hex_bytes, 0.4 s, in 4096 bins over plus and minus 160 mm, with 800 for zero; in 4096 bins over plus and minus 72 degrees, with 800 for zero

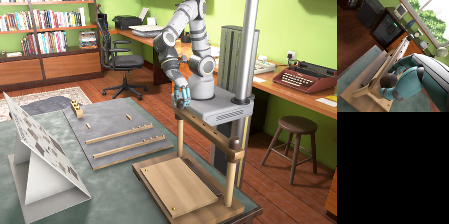R 43 371 887, -1 100 1, 45 1 -89, 36, tips 13 15 104, 20 64 105, 6 64 105. Base. Camera 620, 0 42 91, 100 0 0

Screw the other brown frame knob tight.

7FA80A7FB7F57F92FC8E48008008008037F08048037F180A800800800
